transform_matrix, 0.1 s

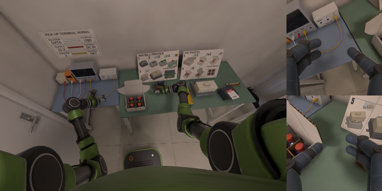R 654 -188 169, 66 58 -48, 66 -75 1, 40, tips 0 -29 145, 12 28 147, -12 28 147. L 568 258 278, 81 -9 -58, -35 -87 -35, 46, tips 0 32 145, 12 -31 147, -12 -31 147. Base. Camera 103 -10 971, 51 -7 -86, -13 -99 0
right matrix: 0.351 0.664 0.660 0.654 0.328 -0.747 0.578 -0.188 0.877 0.014 -0.481 0.169; gripper: 0.040; thumb: 0.000 -0.029 0.145; index: 0.012 0.028 0.147; middle: -0.012 0.028 0.147
left matrix: 0.475 -0.347 0.809 0.568 -0.488 -0.869 -0.086 0.258 0.733 -0.353 -0.582 0.278; gripper: 0.046; thumb: 0.000 0.032 0.145; index: 0.012 -0.031 0.147; middle: -0.012 -0.031 0.147
base: 0.000 0.000 0.000

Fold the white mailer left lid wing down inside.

right matrix: 0.353 0.663 0.660 0.654 0.330 -0.748 0.576 -0.188 0.876 0.015 -0.483 0.170; thumb: 0.000 -0.029 0.146; index: 0.012 0.028 0.146
left matrix: 0.406 -0.427 0.808 0.581 -0.648 -0.758 -0.074 0.210 0.644 -0.493 -0.585 0.285; middle: -0.012 -0.031 0.146
